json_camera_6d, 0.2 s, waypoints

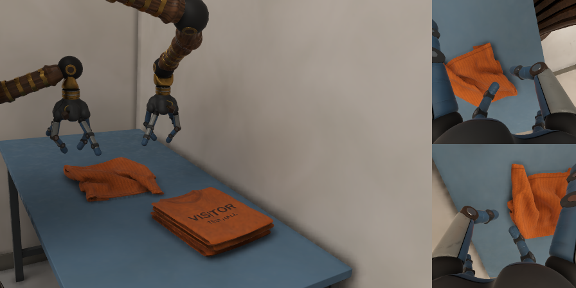R -221 -26 1713, -7 95 30, -94 -16 29, 40, tips 0 -30 179, 146 0 157, 0 30 179, -146 0 158. L -518 10 1522, -8 95 30, -60 19 -77, 41, tips 0 30 179, 146 0 157, 0 -30 179, -146 0 158. Base. Camera 1489, 7 -95 -30
{"right": {"position": [-0.221, -0.026, 1.713], "rotation": [-0.321, 0.264, -0.910, -0.944, -0.160, 0.287], "gripper": 0.040, "thumb": [0.000, -0.030, 0.179], "index": [0.146, 0.000, 0.157], "middle": [0.000, 0.030, 0.179], "ring": [-0.146, 0.000, 0.158]}, "left": {"position": [-0.518, 0.010, 1.522], "rotation": [0.795, 0.240, -0.558, -0.602, 0.194, -0.775], "gripper": 0.041, "thumb": [0.000, 0.030, 0.179], "index": [0.146, 0.000, 0.157], "middle": [0.000, -0.030, 0.179], "ring": [-0.146, 0.000, 0.158]}, "base": [0.000, 0.000, 0.000]}

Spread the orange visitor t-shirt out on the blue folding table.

{"right": {"position": [-0.207, -0.017, 1.696], "rotation": [-0.212, 0.280, -0.936, -0.975, -0.131, 0.181], "gripper": 0.041, "thumb": [0.000, -0.030, 0.179], "index": [0.146, 0.000, 0.157], "middle": [0.000, 0.031, 0.179], "ring": [-0.146, 0.000, 0.158]}, "left": {"position": [-0.504, 0.018, 1.507], "rotation": [0.727, 0.260, -0.635, -0.682, 0.167, -0.712], "gripper": 0.041, "thumb": [0.000, 0.030, 0.179], "index": [0.146, 0.000, 0.157], "middle": [0.000, -0.030, 0.179], "ring": [-0.146, 0.000, 0.158]}, "base": [0.000, 0.000, 0.000]}
